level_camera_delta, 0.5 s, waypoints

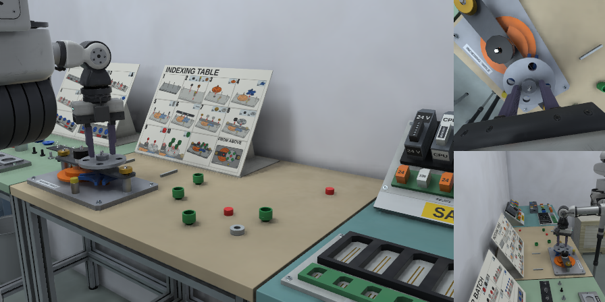R -304 272 1035, 0 100 0, 88 0 47, 39. Base. Camera 368, 0 26 97, 100 2 0

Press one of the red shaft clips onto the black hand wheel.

R578477446500500501497 B500500500
